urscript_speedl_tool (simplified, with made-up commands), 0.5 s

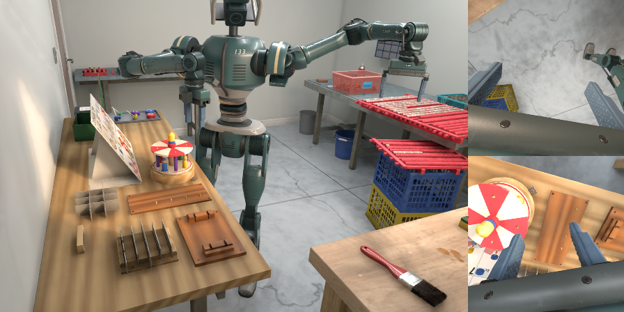R -129 384 1165, -1 100 1, 76 1 -65, 60. L 584 269 1162, 0 100 0, -95 0 31, 110. Base. Camera 642, 1 40 91, 100 -3 0

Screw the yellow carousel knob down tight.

right: speedl(in_tool([0.000, 0.000, -0.001, 0.01, 0.00, 0.00]), a=5)
right: rq_move(115)
left: speedl(in_tool([0.000, 0.000, 0.000, 0.00, 0.00, 0.00]), a=5)
left: rq_move(0)
set_base([0.000, 0.000, 0.000])
